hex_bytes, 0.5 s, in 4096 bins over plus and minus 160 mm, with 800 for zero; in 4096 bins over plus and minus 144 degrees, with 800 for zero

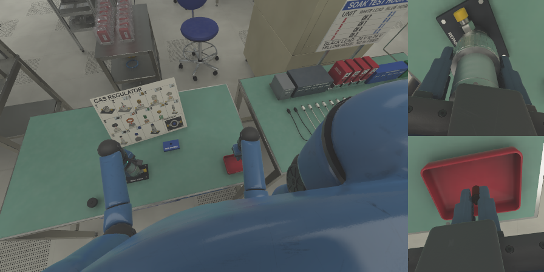R 184 845 349, 0 100 0, 98 0 22, 11. L -356 829 282, 0 100 0, 41 0 91, 58. Base. Camera 916, 0 87 49, 100 0 0

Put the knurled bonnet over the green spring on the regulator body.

800800800800800800FFF7FC8038338008008527E4800800800
